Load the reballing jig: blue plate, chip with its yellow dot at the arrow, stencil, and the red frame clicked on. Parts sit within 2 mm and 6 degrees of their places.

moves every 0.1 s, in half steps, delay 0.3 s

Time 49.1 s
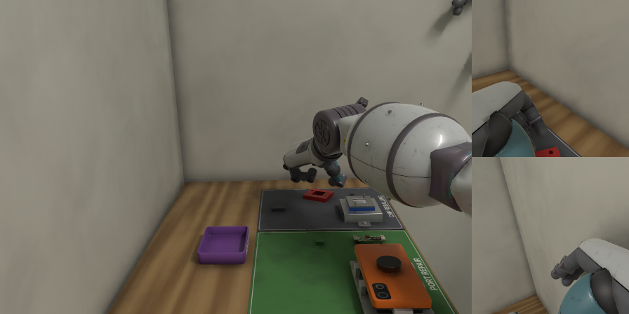C516 R639498501432563463436473572119t521486652i530630654m506630655e733575473 L546589499533581548582500443034t523479639i523405640m509446592e595545351

L498528499500496500500
L500518498
hold
hold
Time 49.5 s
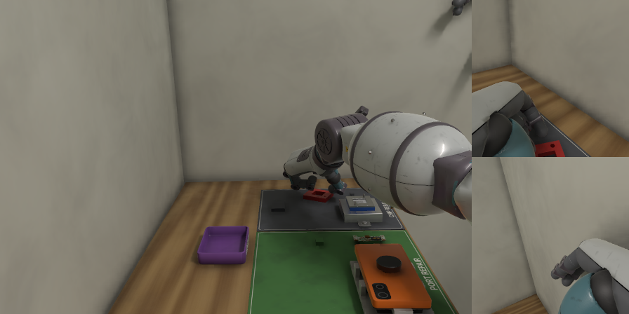C516 R639498501432563463436473572119t521486652i530630654m506630655e733575473 L546594499532581549584500445034t523479639i523405640m509446592e597547352

hold
L500504502t501498496i500502497
L501506504t501495494i501505495
L501506504
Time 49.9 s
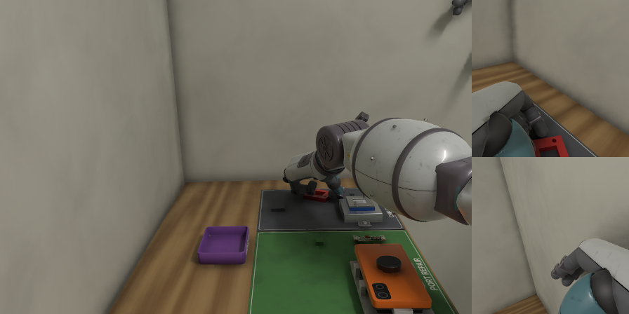C516 R639498501432563463436473572119t521486652i530630654m506630655e733575473 L546597498531581549584500446034t523479639i523405640m509446592e598548352

L501504504t500501501i500499499
Lt500498502i500503500m500500499
L500500500m500500498
L500484500t500497499i501503499m500500497
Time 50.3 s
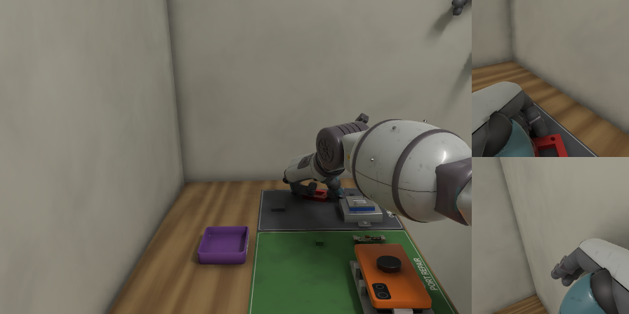C516 R639498501432563463436473572119t521486652i530630654m506630655e733575473 L546598499531581549584500446029t524476634i524407636m509446592e598549352

L500466500
L500450500t500496499m500500498
L503446497500496500500t500496499i500504499e487484487
L508456490500484498500t500495499m500500498e491494480
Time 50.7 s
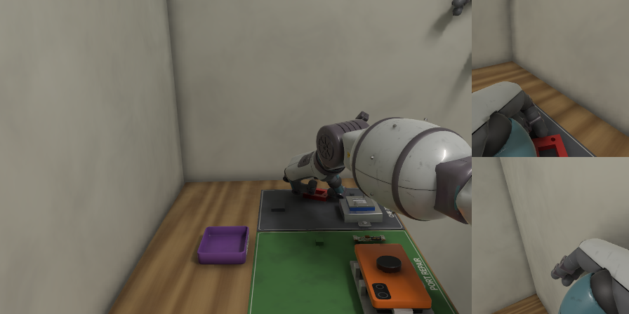C516 R639498501432563463436473572119t521486652i530630654m506630655e733575473 L546596499531581549584500446029t524477636i525408636m509446590e598548352

L511466485500474498500i500505499
L514482482500468500500t500494498i501506498m500500498
L514492480500464500500t500493498
L516500480500462500500i501507498
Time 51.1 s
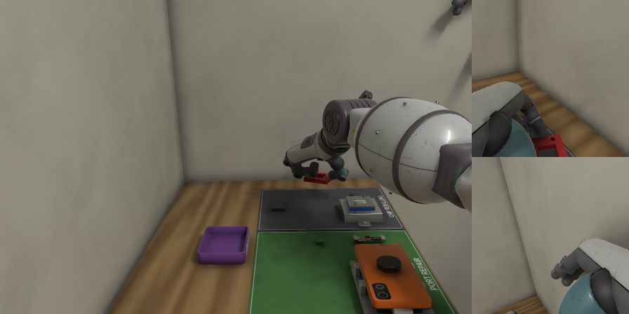C516 R639498501432563463436473572119t521486652i530630654m506630655e733575473 L546586498529581551587500451029t524476635i524408636m509446588e595546349

L516500480500460500500
L516502482500460500500t501491498i501508498m500499499
L516500482500462500500
L516502482500462500500t501490497i501509497m500500498e526526514
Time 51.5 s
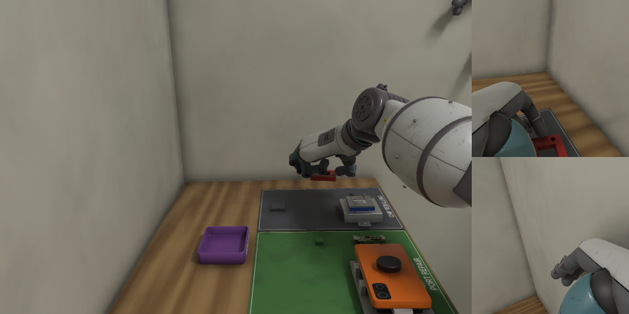C516 R639498501432563463436473572119t521486652i530630654m506630655e733575473 L549584494513581557598499478029t524476635i524408636m509446586e599553346

L516502482500460500500e526522521
L517502484498460500500t501489497i502510497m500500498
L517502484498462500500
L517504484498462500500t501488497i502512497
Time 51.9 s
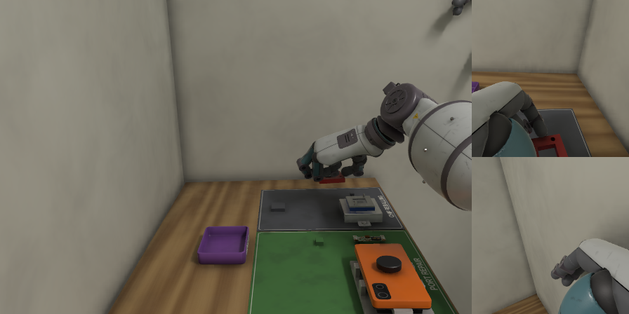C516 R639498501432563463436473572119t521486652i530630654m506630655e733575473 L551583489497580559600499507029t524476635i524408636m509445585e605560347

L515504484498462500500
L515502486500460498500t501487496m500500499e524510541
L517502486500460498500t501486496i502513496
L517502484498462500500
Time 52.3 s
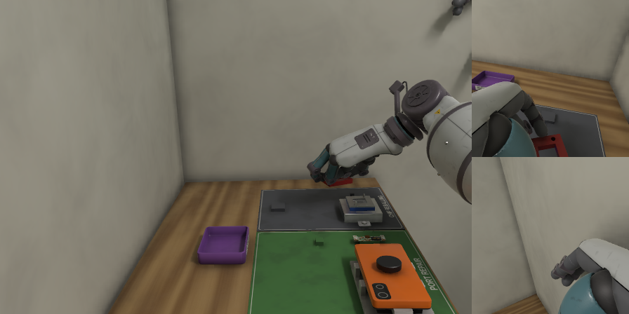C516 R639498501432563463436473572119t521486652i530630654m506630655e733575473 L554583485480580556594499534029t524476635i525408636m509445583e611564352

L515504484498462499500t501485496i502514495m500500498
L515504486498460499500
L515502486498460499500t501484495i502515494e522498550
L515504486498462499500e520496549
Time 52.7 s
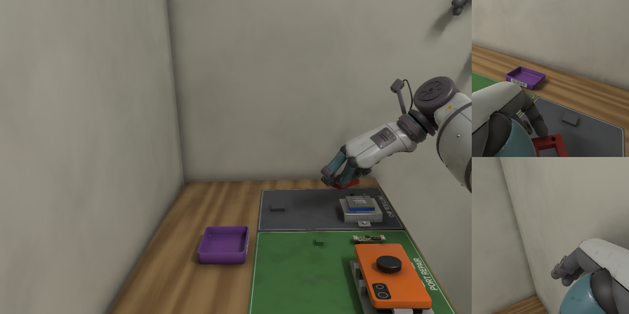C516 R639498501432563463436473572119t521486652i530630654m506630655e733575473 L556583481466580549581498559029t524476635i525408636m509445582e617567360

L513502487498462500500t501482495i502516494m500499499e522494548
L515502486498460500500e525492552
L515500486498460499500e529492553
L513500487500462498500e566510566
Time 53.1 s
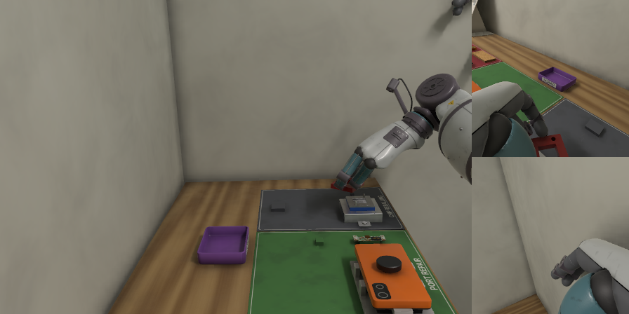C516 R639498501432563463436473572119t521486652i530630654m506630655e733575473 L559584477454581537560498580029t524476635i525408636m509445581e622567370

L511502487500462498500e604522582
L514510488498460499500e614514590
L514510490498462500500e595494584
L509510496498470500500e563484565
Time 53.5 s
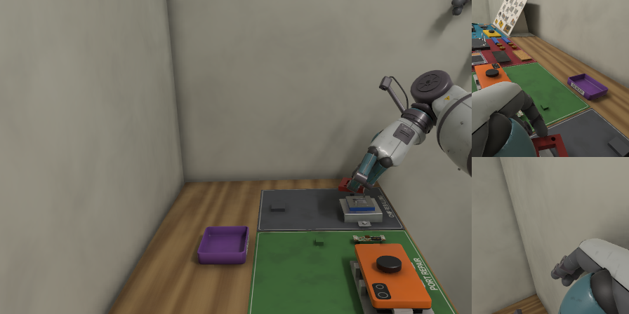C516 R639498501432563463436473572119t521486652i530630654m506630655e733575473 L561583473446581523536497593030t524476636i525408636m509444580e630567381

L506510499498480500500e538482546
L504510499498488500500e518490524
Le507496511
hold
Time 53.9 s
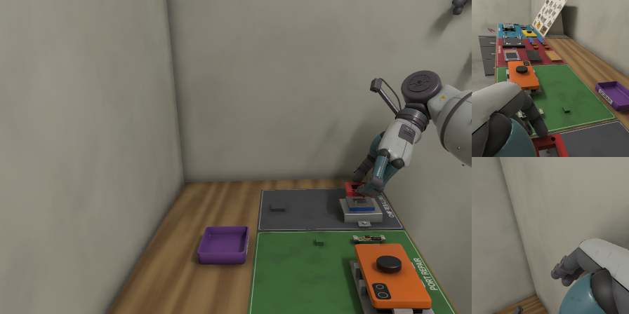C516 R639498501432563463436473572119t521486652i530630654m506630655e733574473 L563584471443581509512497599030t524476636i525408636m509444580e649568397

hold
L502502501496502501500
L503508503
L503512503
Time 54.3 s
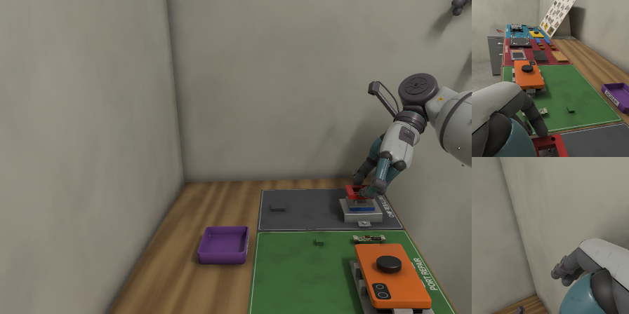C516 R639498501432563463436473572119t521486652i530630654m506630655e733575473 L563585471442581507508498600030t524476636i525408636m509444580e652567400

L502512501
L502514500e492500494
L500514500e488500493
L498508500500500498500
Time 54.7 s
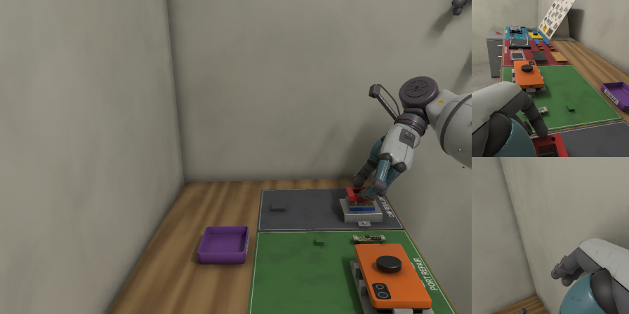C516 R639498501432563463436473572119t521486652i530630654m506630655e733575473 L563587471442581506509500600030t524476636i525408636m509444580e652567400

hold
hold
L500510500t502478493i503520493m500500499
L500518500t502474491i503524491e492504492
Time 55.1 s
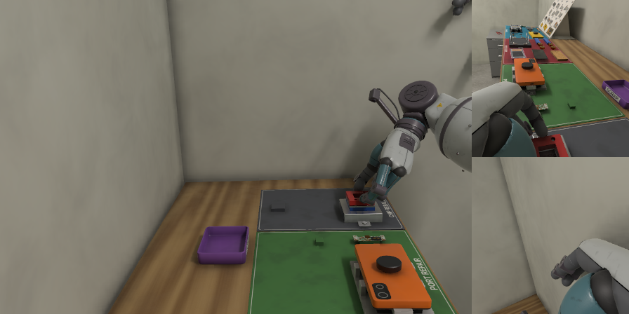C516 R639498501432563463436473572119t521486652i530630654m506630655e733575473 L563589471442581505509500600030t525476636i525408636m509444580e651567399

L500526500t502473490e487504489
L498536500i503525490e489504488
L498542500t501473491i504525489e491504490
L498550500e493506489
L498554500e494508491
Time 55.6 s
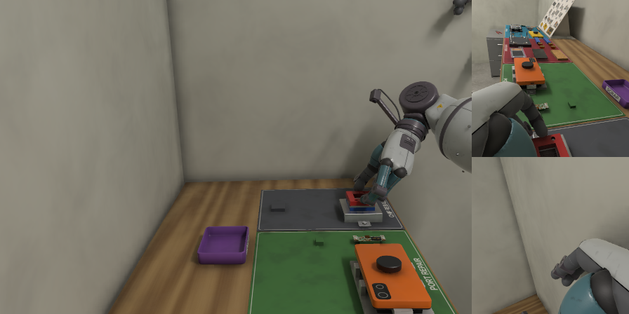C516 R639498501432563463436473572119t521486652i530630654m506630655e733575473 L564589471441581506509500600030t526476635i525408636m509444579e649567398

L496554501e494508491
L496554501
Lt497473493i502525492
hold
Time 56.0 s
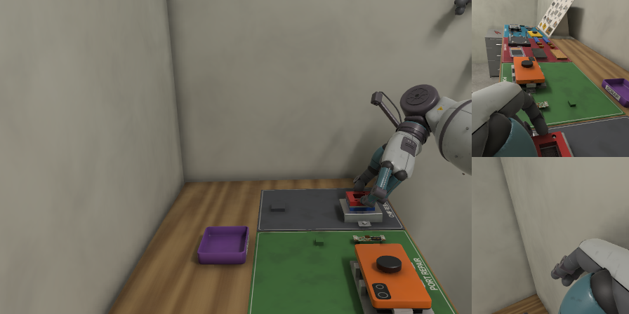C516 R640498500432563463436473572119t521486652i530630654m506630655e734575473 L564591471441580506510500599030t529476634i527407634m509444579e647566396

hold
L494534501e511502503
L494524501e516502508
L494512501498498499500e519500510
L494504501e517498510
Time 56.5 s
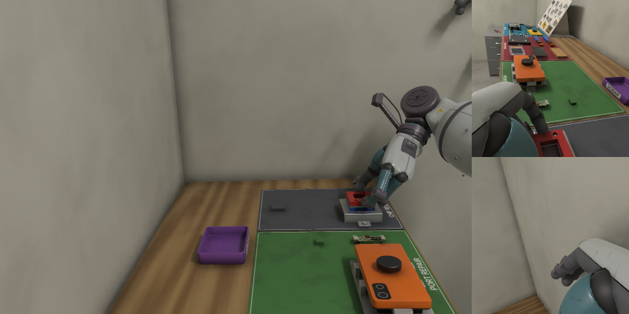C516 R640498500432563463436473572119t521486652i530630654m506630655e734575473 L564592471441581507510499599031t531476633i528407633m509444579e646567396

L496500501e513496509
L496498501e508496506
hold
hold
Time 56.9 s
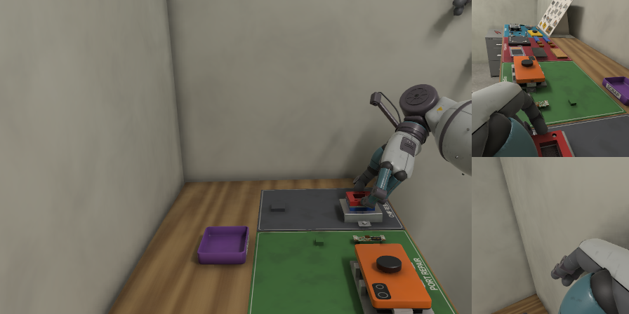C516 R639498501432563463436473572119t521486652i530630654m506630655e733575473 L564591471442581506510500600030t528476635i526407634m509444579e649567398

L500496498t500480494i503520493
L503492497t500493498i501507498e514500505
L506488499t501500500i500499500e518500508
L508484500t501500501i500498501e516500506
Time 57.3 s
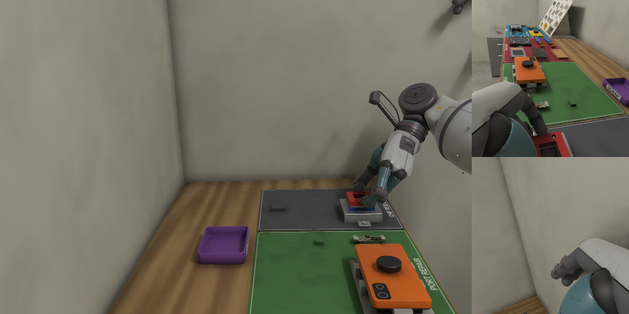C516 R639497501432563463436473572119t521486652i530630654m506630655e733574474 L564590471442581506509500600030t527475635i525407635m509444579e650567399

L508490498t499501503i500498503
L503498497t497504505i499497506m500501503
L500486500t495507510i498498509m500501508e510498508
L498464500t497508512i497492514m500502509e519494518
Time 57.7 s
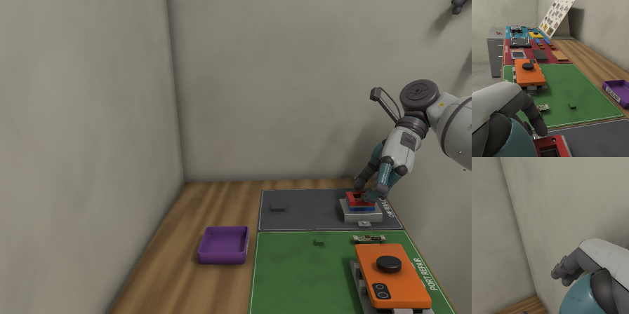C516 R639498501432563463436473572119t521486652i530630654m506630655e733574473 L564588471442581506509500600030t527476636i525407636m509444579e653567400

L502444501t498506510m500500509e523488527
L502436500e524484529
L502442500i499500501m499499504e519484526
L500458500e513486519
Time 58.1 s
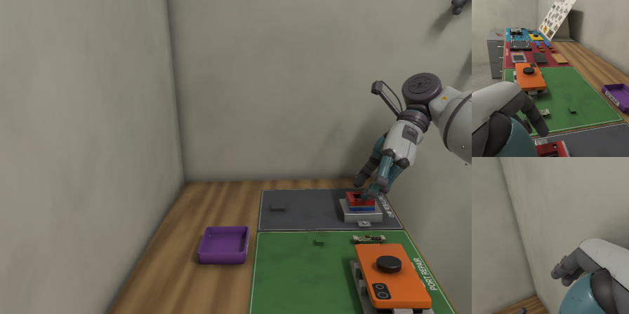C516 R638498501432563463436473572119t521486652i530630654m506630655e733574473 L565583471442581506510500600040t523483647i523401648m509446586e655566402

L500482500t500502500m500500501e509494510
hold
hold
L500500500
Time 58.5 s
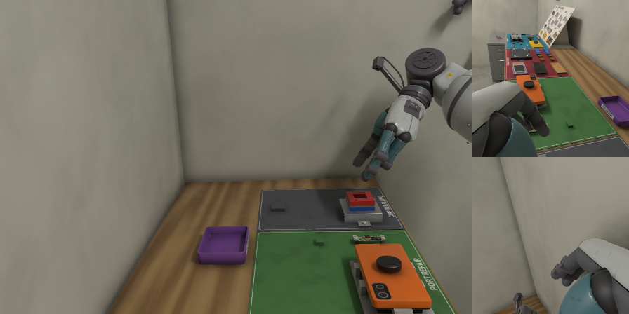C516 R639498501432563463436473572119t521486652i530630654m506630655e733575473 L565572471442581506510500600044t522486652i521397653m508445592e659563407

hold
hold
hold
hold
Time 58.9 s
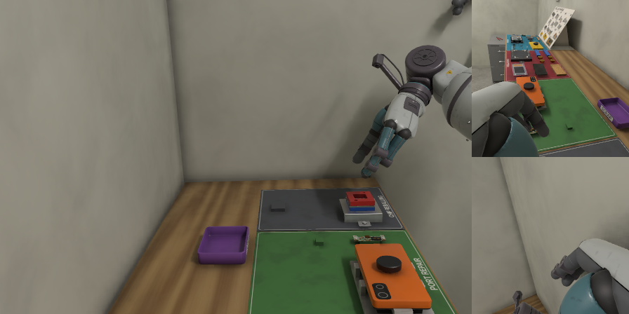C516 R639498501432563463436473572119t521486652i530630654m506630655e733575473 L565570471442581505509500600046t522488652i521397653m509445593e659563407

hold
hold
hold
hold
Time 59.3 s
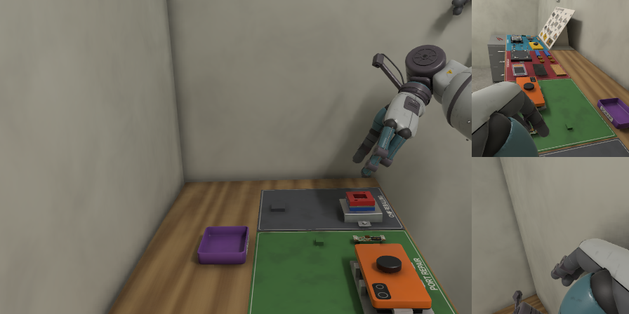C516 R639498501432563463436473572119t521486652i530630654m506630655e733575473 L565570471442581505509500600046t522488652i521397653m509445593e659563407

hold
hold
hold
hold
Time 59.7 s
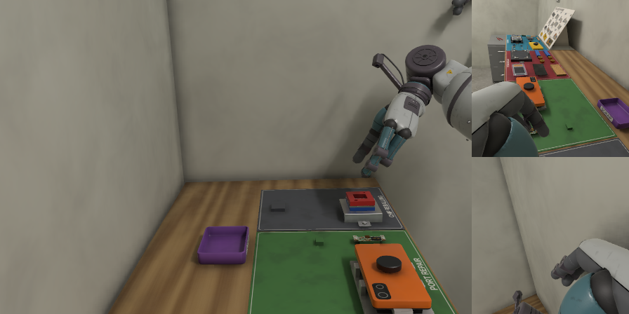C516 R639498501432563463436473572119t521486652i530630654m506630655e733575473 L565570471442581505509500600046t522488652i521397653m509445593e659563407

done
